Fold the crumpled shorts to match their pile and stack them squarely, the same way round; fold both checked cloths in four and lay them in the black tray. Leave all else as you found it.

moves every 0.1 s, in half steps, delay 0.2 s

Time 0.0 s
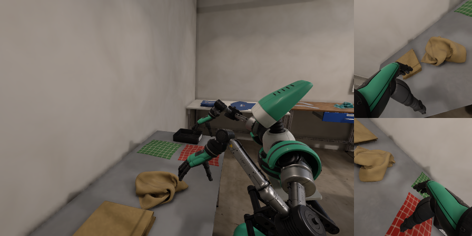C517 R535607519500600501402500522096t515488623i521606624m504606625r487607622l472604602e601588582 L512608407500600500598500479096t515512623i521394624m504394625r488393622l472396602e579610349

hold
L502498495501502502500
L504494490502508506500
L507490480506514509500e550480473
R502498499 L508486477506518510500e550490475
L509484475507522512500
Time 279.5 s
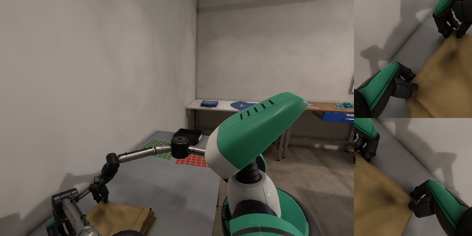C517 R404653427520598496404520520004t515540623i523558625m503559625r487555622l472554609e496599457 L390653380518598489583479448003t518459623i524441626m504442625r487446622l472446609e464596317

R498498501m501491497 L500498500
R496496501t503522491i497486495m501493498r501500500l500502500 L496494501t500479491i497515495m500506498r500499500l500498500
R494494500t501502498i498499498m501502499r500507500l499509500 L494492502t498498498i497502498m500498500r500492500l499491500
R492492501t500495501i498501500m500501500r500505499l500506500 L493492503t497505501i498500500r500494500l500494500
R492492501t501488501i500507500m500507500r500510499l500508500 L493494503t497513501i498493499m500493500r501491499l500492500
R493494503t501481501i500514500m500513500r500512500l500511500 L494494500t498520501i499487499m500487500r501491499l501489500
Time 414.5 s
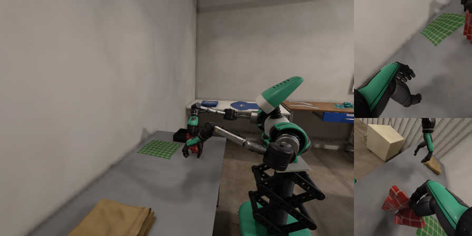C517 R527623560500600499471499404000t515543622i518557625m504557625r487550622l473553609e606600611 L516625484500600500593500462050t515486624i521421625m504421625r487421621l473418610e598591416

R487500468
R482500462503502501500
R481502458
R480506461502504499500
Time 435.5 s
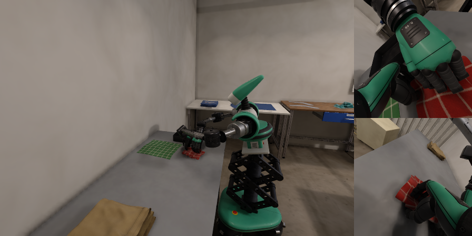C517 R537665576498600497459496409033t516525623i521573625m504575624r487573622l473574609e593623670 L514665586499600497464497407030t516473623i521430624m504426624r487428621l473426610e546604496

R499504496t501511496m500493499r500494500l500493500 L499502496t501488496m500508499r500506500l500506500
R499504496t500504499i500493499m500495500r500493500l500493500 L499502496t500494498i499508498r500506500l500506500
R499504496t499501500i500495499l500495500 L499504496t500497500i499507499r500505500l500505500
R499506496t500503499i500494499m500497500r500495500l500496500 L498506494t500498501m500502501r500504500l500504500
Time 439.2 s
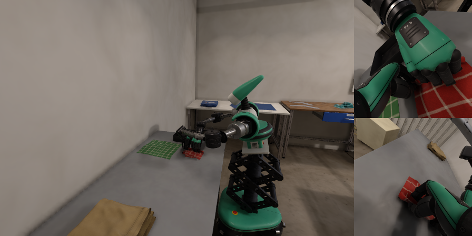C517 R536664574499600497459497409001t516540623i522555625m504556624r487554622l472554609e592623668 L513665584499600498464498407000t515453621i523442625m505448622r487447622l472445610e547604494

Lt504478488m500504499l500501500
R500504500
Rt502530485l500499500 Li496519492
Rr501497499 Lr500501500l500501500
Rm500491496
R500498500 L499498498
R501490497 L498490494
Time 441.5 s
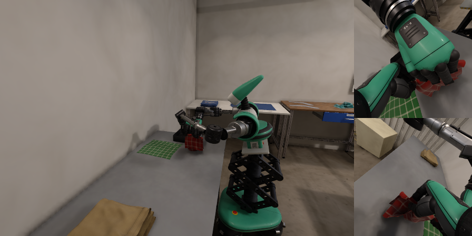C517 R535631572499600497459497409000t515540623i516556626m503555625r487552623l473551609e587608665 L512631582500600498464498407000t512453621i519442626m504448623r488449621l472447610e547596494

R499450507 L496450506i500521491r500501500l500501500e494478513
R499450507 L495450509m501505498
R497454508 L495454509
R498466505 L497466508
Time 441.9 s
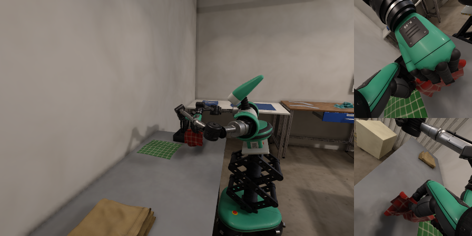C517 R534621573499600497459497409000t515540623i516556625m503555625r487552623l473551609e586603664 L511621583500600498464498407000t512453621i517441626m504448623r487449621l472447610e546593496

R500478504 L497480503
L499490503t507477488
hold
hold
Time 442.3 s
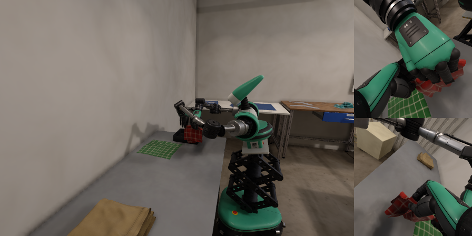C517 R534615575499600497459497409000t514540623i516556625m503555625r487552623l473551609e585600663 L511615584500600498464498407000t512453621i517441626m504448623r488450621l472448610e545590499

Li502522491
hold
hold
hold
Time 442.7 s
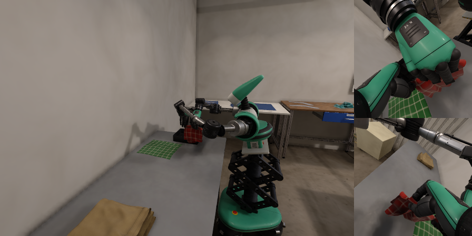C517 R534615575499600497459497409000t515540623i516556625m503555625r487552623l473551609e585599663 L511615584500600498464498407000t512453621i517441626m504448623r488450621l472448610e545590499

hold
hold
hold
hold
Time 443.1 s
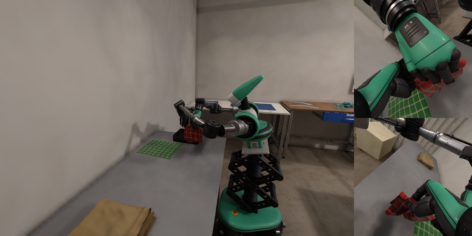C517 R534615575499600497459497409000t515540623i516556625m503555625r487552623l473551609e585599663 L511615584500600498464498407000t512453621i518441626m504448623r488450621l472448610e545590499

hold
hold
hold
hold
hold
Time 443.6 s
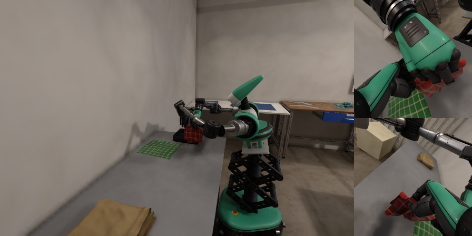C517 R534615575499600497459497409000t515540623i516556625m503555625r487552623l473551609e585600663 L511615584500600498464498407000t512453621i518441626m504448623r488450621l472448610e545590499

L502500499
R502494499 L504494499
R502470499 L504470499
R500442500 L502442499
R500424500 L500426500
R500428500e498456486 L500428500
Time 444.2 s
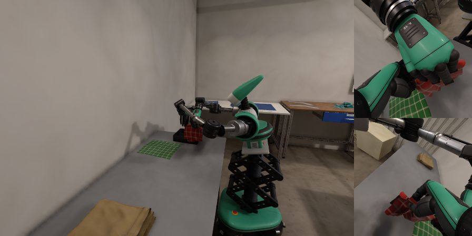C517 R534611574499600497459497409000t515540623i516556625m503555625r487552623l473551609e585599663 L511612584500600499464499407000t512453621i518441626m504448623r488450621l472448610e545589499

R502454499 L500454500
R500496500 L500496500e502492499
R500584500 L500586500e506524478
R500640500 L500640500e510544466
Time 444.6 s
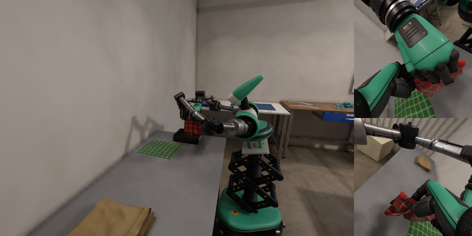C517 R534600574499600497459497409000t515540623i516556626m503555625r487552623l473551609e585591660 L511600584500600499463499407000t512453621i518441626m504448623r488450621l472448610e544585503

R500546500 L499548498
R498402501 L498400501
R504370500 L504370500
R509456494 L507454495
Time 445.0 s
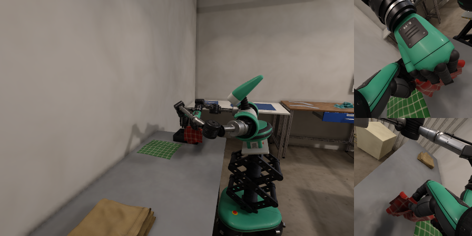C517 R533612575499600497459497409000t515540623i516556626m503555625r487552623l473551609e586600663 L510612584500600498464499407000t512453621i518441626m504448623r488450621l472448610e545590499

R489582472e494536496 L489582472e513530469
R477646460e493566494 L475648460e518550449
R497568503e506534519 L496568501e503522486
R525440557e520480544 L525440557e481472538
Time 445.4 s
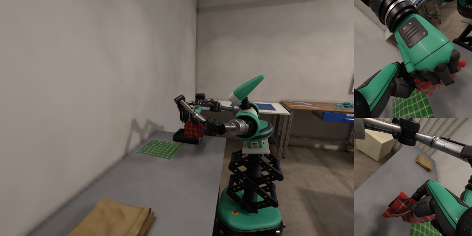C517 R533610571499600497459497409000t515540623i516556626m503555625r487552623l473551609e584594659 L510610581499600498464498407000t512453621i518441626m504448623r488450621l472448610e545587500

R527424552 L530422553
R510498504 L509496505
R491550473 L487548473
R487548477 L485548478
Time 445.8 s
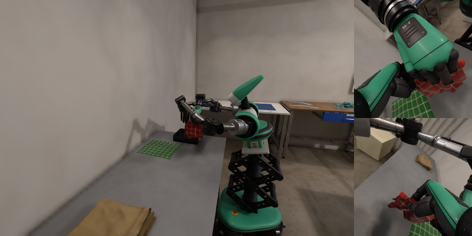C517 R536607578498600497459496409000t515540623i516556626m503555625r487552623l473551609e586595665 L513607587499600498463498407000t512453621i518441626m504448623r488450621l472448610e544586502

R496526495 L496526495
hold
hold
hold
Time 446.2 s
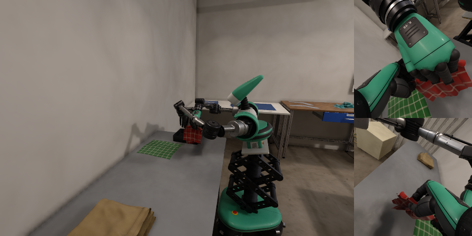C517 R533615574499600497459497409000t515540623i516556626m503555625r487552623l473551609e585599663 L510615584500600499464499407000t512453621i518441626m504448623r488450621l472448610e545590499

hold
hold
hold
hold
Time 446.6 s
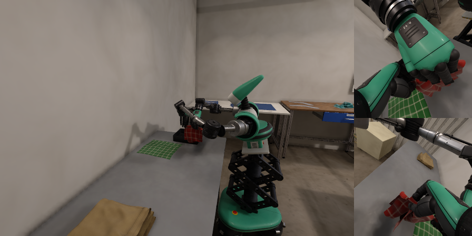C517 R534615574499600497459497409000t515540623i516556626m503555625r487552623l473551609e586599663 L511615584500600498464498407000t512453621i518441626m504448623r488450621l472448610e545590499

hold
hold
hold
L500500500
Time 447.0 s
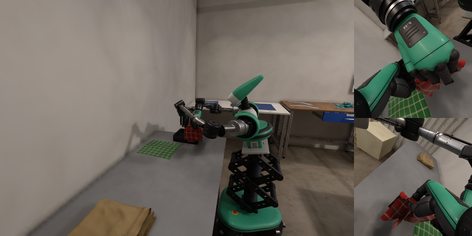C517 R534615575499600497459497409000t515540623i516556626m503555625r487552623l473551609e586599663 L511615584500600498464498407000t512453621i518441626m504448623r488450621l472448610e545590499

hold
hold
hold
hold
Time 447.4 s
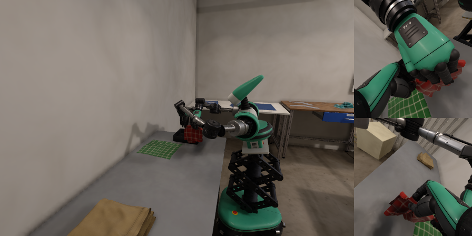C517 R534615575499600497459497409000t515540623i516556626m503555625r487552623l473551609e586599663 L511615584500600498464498407000t512453621i518441626m504448623r488450621l472448610e545590499

hold
hold
hold
hold
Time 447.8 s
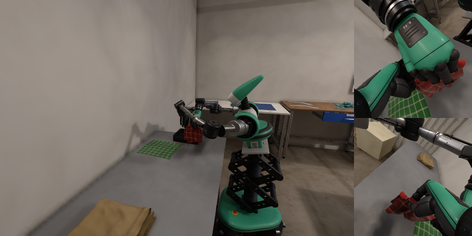C517 R534615575499600497459497409000t515540623i516556626m503555625r487552623l473551609e586599663 L511615584500600498464498407000t512453621i518441626m504448623r488450621l472448610e545590499

hold
hold
hold
hold
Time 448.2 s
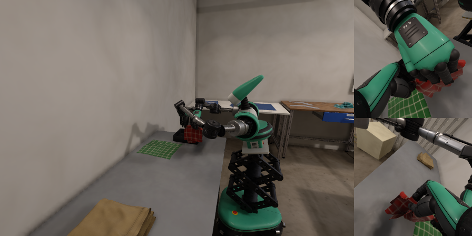C517 R534615575499600497459497409000t515540623i516556626m503555625r487552623l473551609e586599663 L511615584500600498464498407000t512453621i518441626m504448623r488450621l472448610e545590499

hold
hold
hold
hold
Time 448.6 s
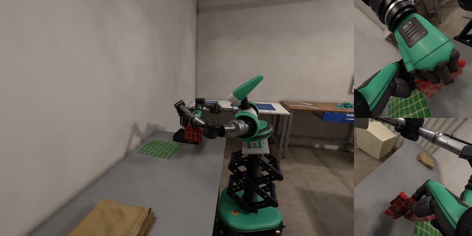C517 R534615575499600497459497409000t515540623i516556626m503555625r487552623l473551609e586599663 L511615584500600498464498407000t512453621i518441626m504448623r488450621l472448610e545590499

hold
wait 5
R500498511 L498498512
R498496527 L498494527
R497492546500498500500 L497492546
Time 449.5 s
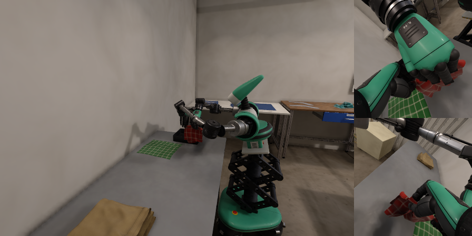C517 R534615575499600497459497409000t515540623i516556626m503555625r487552623l473551609e586599663 L511615584500600498464498407000t512453621i518441626m504448623r488450621l472448610e545590499

R496490560 L495490558
R496490566 L496492564500498500500e483484548
R496492564 L496492564
R498492564 L498492564501498502500
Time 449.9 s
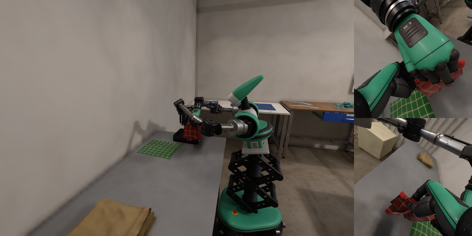C517 R533613584499600497459497409000t515540623i516556626m503555625r487552623l473551609e588600668 L510614593500600498464498407000t512453621i518441626m504448623r488450621l472448610e542589505

R498494565e521500537 L499492563
R500494565500498500500 L499494563
R498496565 L500496565
R500496565 L501496566e493490557
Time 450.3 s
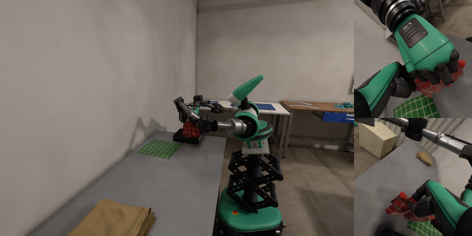C517 R532612597499600497460497409000t515540623i516556626m503555625r487552623l473551609e592601675 L510612606500600498465498406000t512453621i518441626m504448623r488450621l472448610e539586516

R501498566 L502498564e495486558
R503498566 L502498564501498502500
R503498566 L502500564
R505502565502500499500 L503502566
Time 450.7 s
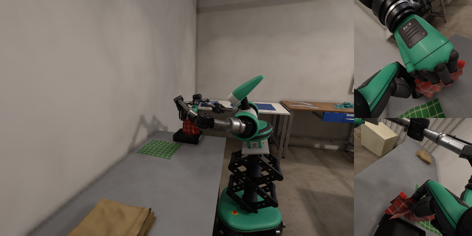C517 R532612610499600497460497408000t515540623i516556626m503555625r487552623l473551609e597602682 L509612619500600498465498406000t512453621i518441626m504448623r488450621l472448610e537585527

R503502566 L503500566
R503500566 L505500565
R505500565 L505500565
R506500562 L505502565
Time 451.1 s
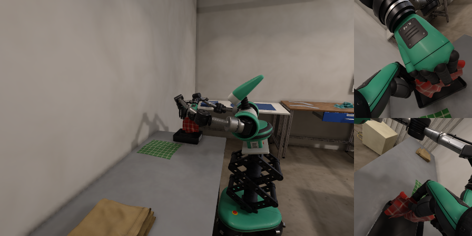C517 R533612623499600497461497408000t515540623i516556626m503555625r487552623l473551609e602604687 L510612633499600498465498406000t512453621i518441626m504448623r488450621l472448610e537584540

R505502565 L505502565e519492568
R505504565e526500522 L506502562
R506506562e528500521 L508504562
R508518553 L509518555
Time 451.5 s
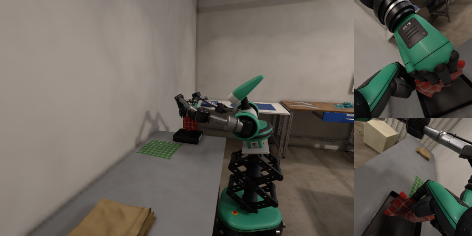C517 R534612637499600497461497408000t515540623i516556626m503555625r487552623l473551609e606605691 L511613646500600498465498406000t512453621i518441626m504448623r488450621l472448610e540583554

R509534544 L509534544
R507550527 L507550527
R506556515 L504556516
R505550507 L503550507
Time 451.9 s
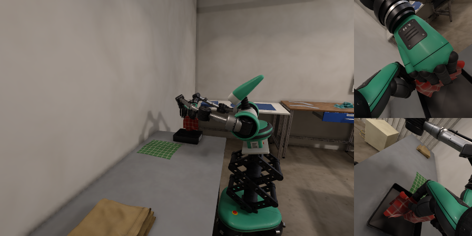C517 R535617647499600497461497408000t515540623i516556626m503555624r487551623l473551609e612606695 L512617656499600498466498406000t512453621i518441626m504448623r488450621l472448610e544584566

R503536503 L503536503
R503518501 L504518500
L502506499
hold
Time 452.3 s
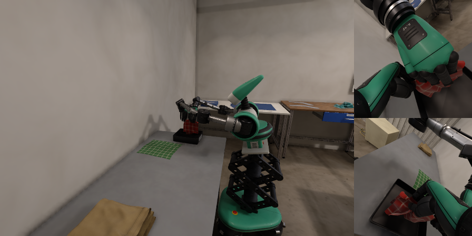C517 R536626648499600497461497408000t515540623i516556626m503555624r487551623l473551609e615611697 L513627658499600498466498406000t512453621i518441626m504448623r488450621l472448610e543589566

hold
R502500499
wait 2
R500498500
hold
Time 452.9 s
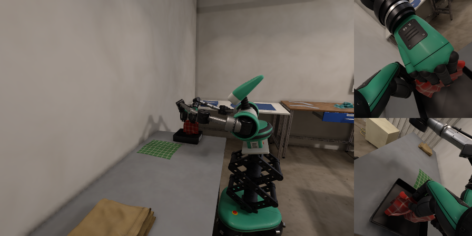C517 R536627649499600497461497408000t515540623i516556626m503555624r487551623l473551609e616612697 L513627658499600499466498406000t512453621i518441626m504448623r488450621l472448610e543590566

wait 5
R504504505 L504504505
R507510512 L507510512
R510520520 L510520520499502498500
R509528522498502501500 L509528522
R506536515 L506536515
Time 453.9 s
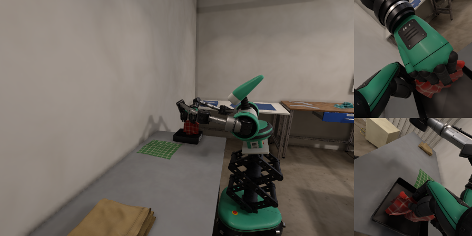C517 R536628650499600497461497408000t515540623i516556626m503555624r487551623l473551609e617612697 L513628659499600499466498406000t512453621i518441626m504448623r488450621l472448610e543590566

R501538504 L501538504
R497536488e504510500 L497536486
R493532477e497508497 L490532476e484508470
R491530471e491508495 L488530470
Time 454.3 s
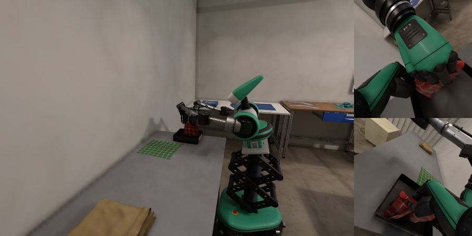C517 R537635652499600496460496408000t515540623i516556626m503555624r487551623l473551609e620616699 L515636662500600498465498406000t512453621i518441626m504448623r488450621l472448610e544593569

R490530470 L488528470
R490528470 L491528471
R488528470 L489530472
R488530470 L488530470
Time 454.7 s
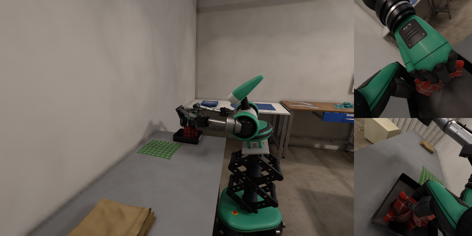C517 R535642647499600497460496408000t515540623i516556626m503555624r487551623l473551609e619617698 L512642656500600498465498406000t512453621i518441626m504448623r488450621l472448610e541596563

R490530470 L488530470
R491530471 L490528470
R490528470 L490528470
R488528470501500502500 L488528470
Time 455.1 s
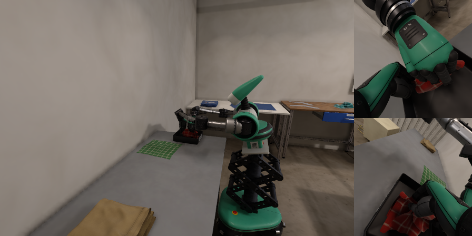C517 R533648641499600497460497408000t515540623i516556626m503555624r487551623l473551609e616620695 L510648650500600498465498406000t512453621i518441626m504448623r488450621l472448610e539599557

R488528470 L488528470
R490528470 L488528470
R491526471 L488526470
R492520475 L492522475
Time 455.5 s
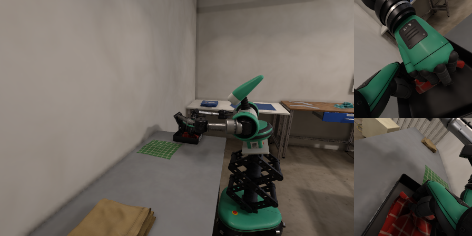C517 R531654635498600497460497408000t515540623i516556626m503555624r487551623l473551609e613623692 L508654644500600498465498406000t512453621i518441626m504448623r488450621l472448610e537602552

R493516481 L493514481
L496508491
hold
hold
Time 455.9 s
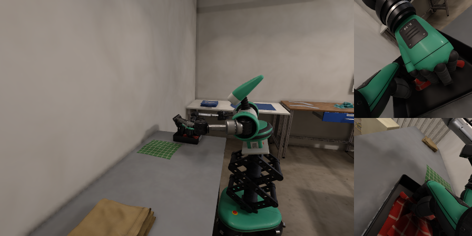C517 R529658630498600497460497408000t515540623i516556626m503555624r487551623l473551609e611625690 L506658640500600498465498406000t512453621i518441626m504448623r488450621l472448610e536604548

hold
hold
R501500497502500499500 L501500497502500499500
R500502496506500498500 L499500496506500498500e498498490
R497502493509500496500 L498502494509500496500
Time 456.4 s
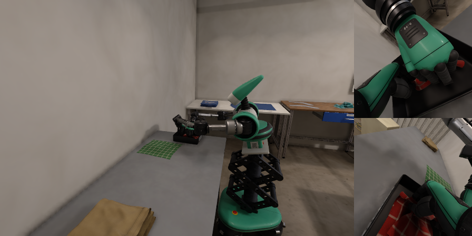C517 R529658630498600497460496408000t515540623i516556626m503555624r487551623l473551609e611625690 L506658639500600498465498406000t512453621i518441626m504448623r488450621l472448610e536605547

R497502493511500496500 L497502493511500496500
R496500491513500495500 L498502490513500495500
R498502490513500495500 L496502491513500495500
R499500492509500496500 L498502494511500496500
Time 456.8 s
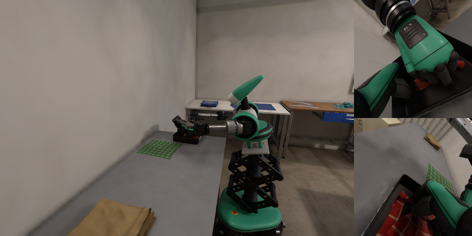C517 R528658630501600502460502408000t515540623i516556626m503555624r487551623l473551609e609624688 L506659639502600503465504406000t512453621i518441626m504448623r488450621l472448610e536605545

R500502494507500497500 L499502496507500497500
L501500497
hold
hold
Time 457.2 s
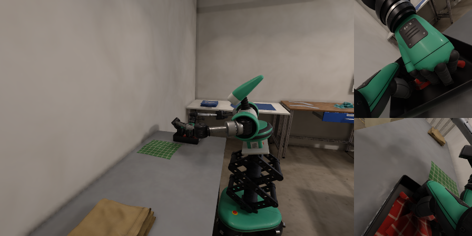C517 R528659628503600509460510409000t515540623i516556625m504555624r487551623l473551609e606622686 L505659638505599511465512407000t512453621i518441626m504448623r488450621l472448610e536608541

hold
R501500502t504527487i503482492m501494497r500500499l499502500 L501500502t506481490i502519492m501503498r500498500l500499500
R501500504t502511495i504493496m501502499r500507500l498508501 L501500504t504497498i502508496m500495500r500491501l499492500
R502498506t501492500i504506499m500511500r501512500l499514501 L502500506t503516503i503496499m500492501r500487501l499486500
R504498505t500485501i504512500m500513501r501514499l500514500 L503498507t502522504i502491500m500486502r500484500l500485500
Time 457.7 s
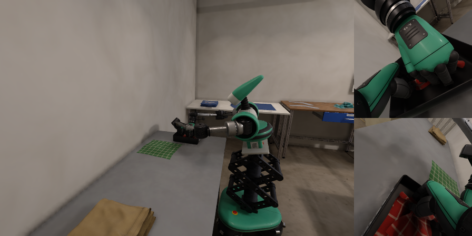C517 R528659629504599510460511409001t515540623i516556625m504555625r487552622l472552609e605622686 L505659638505599511465512407000t513453621i519441626m504448623r488449621l472447610e536608541

R504498505t499482502i502513501m500512501r501511499l501510499 L503498507t502524503i501490500m500485502r500490499l501491500
R502500506t499488501i501509501m500505501r500507499l501507499 L504498505t500512501m500490501r500493499l501493499
R503500507t500496500i500502500 L504500505t500504500i500498500m500496500r500497500
R502500506t500501500 L504500505t500499500
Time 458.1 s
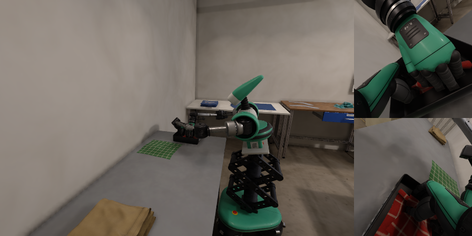C517 R529659630504599510460511409027t515526624i521568625m504569625r488567622l472567609e606622687 L506659639505599511465512407027t515474624i521432625m504433625r487433621l472432610e536609542

R502500506i500499500 L502500506l500499500
R502500506 L502498506
hold
hold
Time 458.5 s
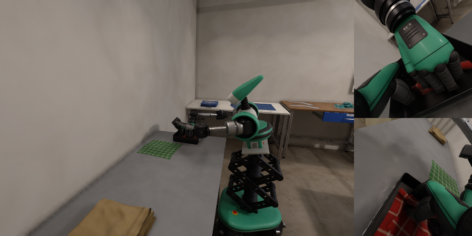C517 R529659631504599510460511409029t515525624i521569625m504569626r488569621l472570609e607622688 L506659640505599511465512407029t515475624i521431626m504431625r487431622l472429609e536609543

hold
R502490499 L500492500
R502480499e496486501 L500482500
R500468500e494480502 L500468500
R500460500 L502460499
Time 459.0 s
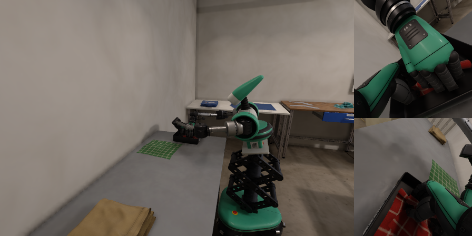C517 R529659631504599510460511409028t515525624i521569625m504569626r488569621l472570609e607622688 L506659640505599511465512407029t515475624i521431626m504431625r487431622l472429609e536609543

R500456500 L502456499
R499454498 L500456500
R499456498 L499456498
R501456497 L499456496
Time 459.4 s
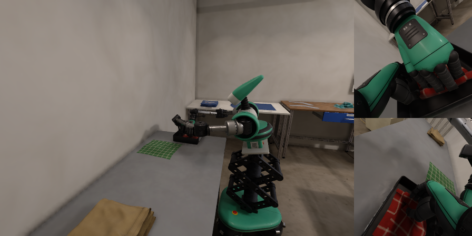C517 R529651631504599510460511409028t515525624i521569625m504569626r488569621l472570609e606618688 L506652640505599511465512407029t515475624i521431626m504431625r487431622l472429609e536605543

R505458496 L499458492e500476494
R506458493 L499458487e498474490
R507458491 L498458484
R508462488 L497462482
